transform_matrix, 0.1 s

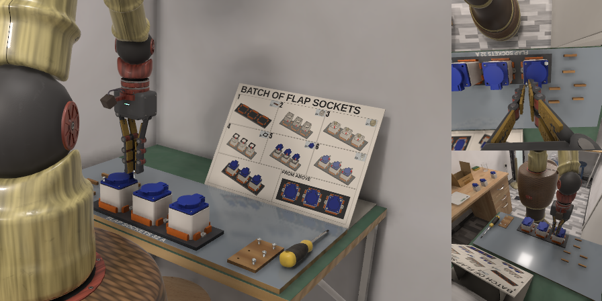R 562 332 120, 0 0 -100, -1 100 0, 8. Camera -309 -507 559, 79 53 -31, 57 -82 5
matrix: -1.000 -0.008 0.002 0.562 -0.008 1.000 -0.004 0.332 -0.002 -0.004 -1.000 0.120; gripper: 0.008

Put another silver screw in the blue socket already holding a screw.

matrix: -1.000 -0.008 0.003 0.562 -0.008 1.000 -0.002 0.331 -0.003 -0.002 -1.000 0.117; gripper: 0.005
